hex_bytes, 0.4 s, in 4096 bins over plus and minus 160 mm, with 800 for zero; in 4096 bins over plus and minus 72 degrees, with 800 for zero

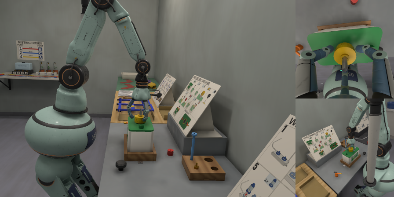R -19 344 1088, 0 100 1, -50 1 -87, 64, tips 0 -40 146, 35 20 146, -35 21 146. Base. Camera 1278, 1 22 97, 100 -5 0

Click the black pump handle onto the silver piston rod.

81F88E5108028037CE97D8007B781B85C83A8227AD82982B800800800
